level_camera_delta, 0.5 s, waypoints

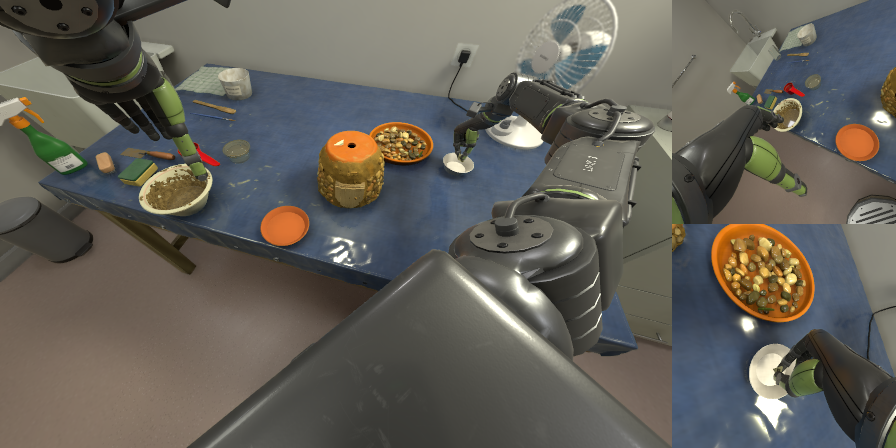R 409 498 612, 13 95 -29, -35 32 88, 0, tips 16 39 123, 17 54 124, 6 44 67, -10 42 60, -21 41 54. L -211 207 271, 0 100 0, 60 0 -80, 96, tips 15 12 123, 21 -106 124, 4 -106 125, -13 -107 122, -28 -104 102. Camera 1355, 0 82 57, 100 0 0

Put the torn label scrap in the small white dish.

R500506500t499499501i500501501m500500504r500499503l500499503 L500500500
